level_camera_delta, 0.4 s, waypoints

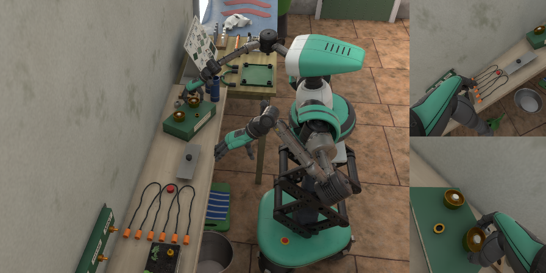R -82 1226 1660, 0 100 1, -100 0 0, 53, tips 14 12 124, 24 79 125, 6 79 125, -10 40 58, -21 40 52. L 86 981 1005, 0 100 0, 99 0 -15, 96, tips 15 12 123, 21 -106 124, 4 -106 125, -13 -107 122, -28 -104 102. Base. Camera 1316, -1 66 75, 100 2 0

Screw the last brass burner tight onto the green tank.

R500501502501601500485t504522497i498488498m500487497r500501499l500501499 L500500500 B500500500
